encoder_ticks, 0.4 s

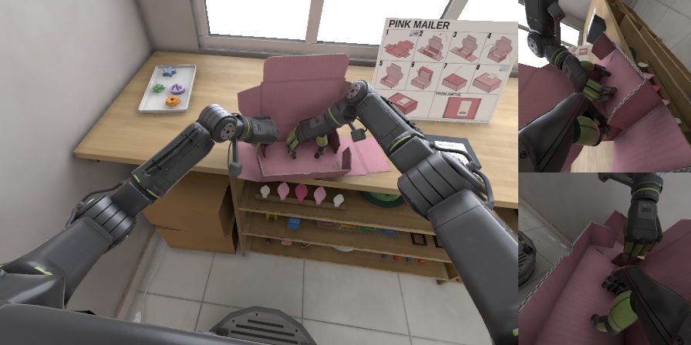R joints 68 6 -57 28 90 -77 -85, 592 -59 817, 1 0 -100, -11 99 0, 54, tips 15 12 124, 20 81 125, 4 81 125, -12 82 122, -28 84 109. L joints 41 22 -42 89 43 -57 -41, 587 71 848, 48 10 -87, -32 95 -7, 0, tips 11 -42 124, 16 -53 126, 6 -45 63, -10 -43 56, -22 -42 51. Torso joints 408. Base. Head 8 53. Camera 89 11 1370, 60 8 -80, 14 -99 0
2818,2112,1402,2361,3076,1167,1078,54,15,12,124,20,81,125,4,81,125,-12,82,122,-28,84,109,2512,2298,1568,3055,2539,1399,1580,0,11,-42,124,16,-53,126,6,-45,63,-10,-43,56,-22,-42,51,408,0,0,2048,2140,2650

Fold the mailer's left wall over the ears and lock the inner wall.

2806,2199,1406,2550,3046,1169,1252,96,15,-11,123,20,110,122,5,123,121,-12,106,122,-28,105,102,2506,2293,1560,3036,2546,1405,1570,0,19,-74,108,23,-20,107,6,-45,62,-10,-42,56,-21,-42,51,408,0,0,2048,2141,2649
